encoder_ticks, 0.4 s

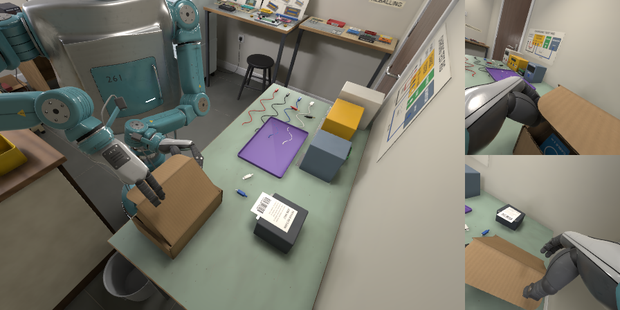R joints 96 38 -88 105 65 -63 61, 541 -90 197, -5 17 -98, 97 24 -1, 77, tips 15 1 124, 21 92 126, 4 93 126. L joints 31 -2 -66 93 -58 -112 149, 489 55 101, 91 3 -41, -3 -99 -13, 0, tips 17 -40 124, 18 -54 126, 4 -52 124. Torso joints 327. Base. Camera 876 -109 644, -53 41 -74, 55 83 7
3141,2485,1050,3239,2784,1326,2745,77,15,1,124,21,92,126,4,93,126,2404,2025,1297,3108,1393,773,3740,0,17,-40,124,18,-54,126,4,-52,124,327,0,0,2048

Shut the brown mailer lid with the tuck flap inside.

3155,2310,1016,3093,2841,1253,2604,76,15,1,124,21,92,126,4,92,125,2403,2029,1296,3110,1398,778,3738,0,9,-58,116,20,-35,117,4,-50,123,327,0,0,2048
